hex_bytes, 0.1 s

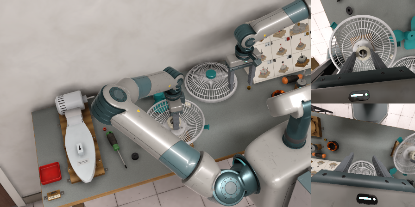R 248 1275 1163, 0 100 0, -96 0 -30, 75. L -31 1360 1056, 0 100 1, -20 -1 98, 57. Base. Camera 1502, -6 76 65, 100 8 0

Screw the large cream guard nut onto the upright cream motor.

8008008008008008006AC7F97FA82A800800800A28800800800
